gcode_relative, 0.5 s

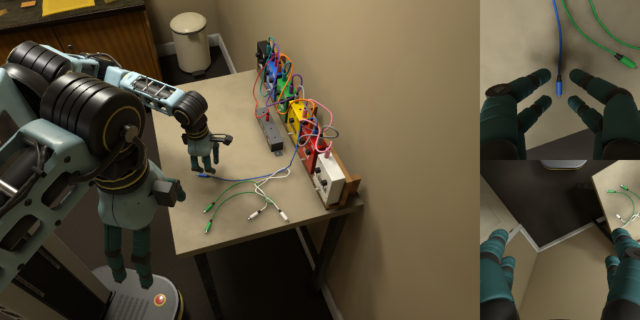R 411 -31 445, 0 0 -100, 0 100 0, 112, tips 19 -66 131, 19 66 131, -19 66 131, -19 -66 131. L 331 371 67, 10 0 -100, 3 -100 0, 20, tips 19 18 131, 19 -18 131, -19 -18 131, -19 18 131. Base. Camera 601 -224 888, -17 60 -78, 97 23 -4

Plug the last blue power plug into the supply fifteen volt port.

T1 G91 G1 X-0.5 Y-0.1 Z0.2
T2 G91 G1 X-0.1 Y0.6 Z-0.9 A0.3 B0.5 C0.1 S19.6
